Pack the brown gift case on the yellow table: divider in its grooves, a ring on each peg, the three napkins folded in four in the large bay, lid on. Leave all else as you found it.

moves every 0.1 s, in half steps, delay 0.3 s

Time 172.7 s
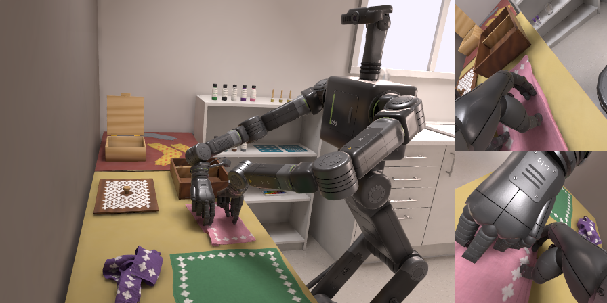C516 R492641535500600500528500404032t515522624i524570625m506569625r490540566l479539559e532579614 L515641542500600500528500404034t515478624i524430625m506430625r490459565l479461560e573571466

Rt500504500i500495500m500496500 Lt500496500i500504500m500504500
Rt500504500i500495500m500496500 Lt500496500i500504500m500504500
Rt500504500i500495500m500496501 Lt500496500i500504500m500504500
Rt500505500i500495500m500496501 Lt500495500i500504500m500504500
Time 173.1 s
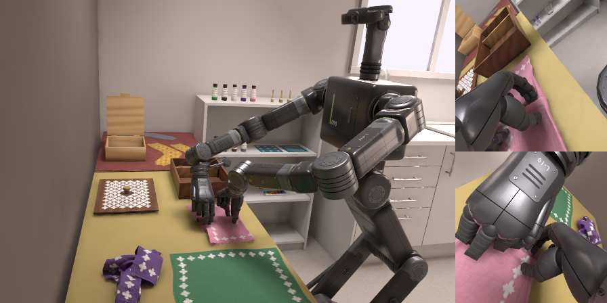C516 R492641535500600500528500404023t515526624i524564625m506564625r490540566l479539559e532579614 L515641542500600500528500404026t515475624i524435625m506435625r490459565l479461560e573571466

Rt500505500i500494500m500495500 Lt500495500i500504500m500504500
Rt500505500i500494500m500495500 Lt500495500i500504500m500504500
Rt500505500i500494500m500495500 Lt500495500i500504500m500505500
Rt500505500i500494500m500495500 Lt500495500i500504500m500505500
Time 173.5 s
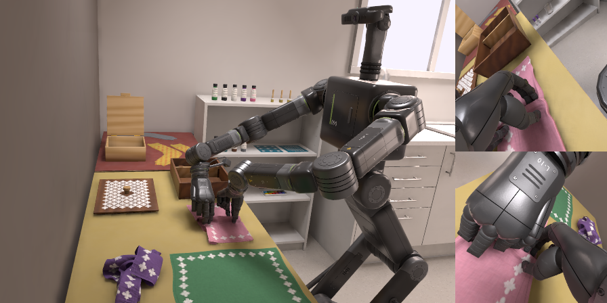C516 R492641534500600500528500404013t515530624i524558626m506559625r490540566l479539559e532579614 L515641541500600499528500404017t515471624i524440625m506440625r490459565l479461560e573571467

Rt500506500i500494499m500495500 Lt500494500i500504500m500505500
Rt500507500i500494499m500495500 Lt500494500i500504500m500505500
Rt500503499m500494499 Lt500498499i500505500m500506499
Rt500506498i499497499m500498499 Li500505500m500506499
